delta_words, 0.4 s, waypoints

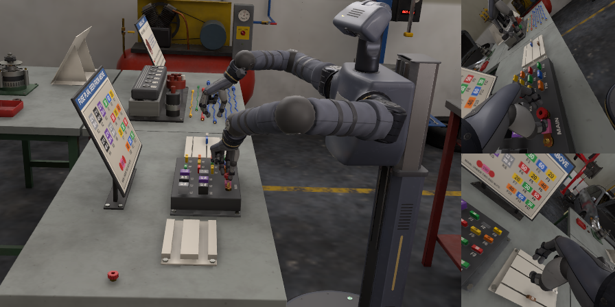R -35 570 1943, 0 100 0, -100 0 -4, 23, tips 14 28 124, 24 66 125, 6 65 125, -10 40 66, -22 39 60. L 23 669 1622, 0 100 -1, 34 0 -94, 30, tips 15 -23 124, 24 -69 125, 6 -69 125, -10 -41 59, -21 -39 54. Base. Camera 1554, 2 35 94, 100 -5 0

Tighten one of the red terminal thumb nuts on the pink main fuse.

R right 0 close 1t500500500i500500500m500500500r500500500l500500499 L right 2 ccw 24 close 1t500500500i500500500m501499500r500500505l500500503 B500500500
